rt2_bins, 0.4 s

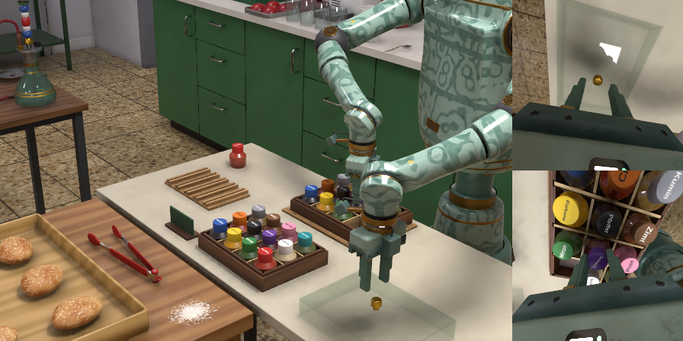R 361 36 77, -1 0 -100, -67 -75 1, 32. L 524 452 111, 0 -1 -100, -94 -34 0, 43. Base. Camera 1131 1586 916, -28 -87 -41, -95 31 0

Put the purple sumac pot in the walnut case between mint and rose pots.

0 128 128 121 128 128 128 255 128 128 128 128 128 128 156 128 128 128
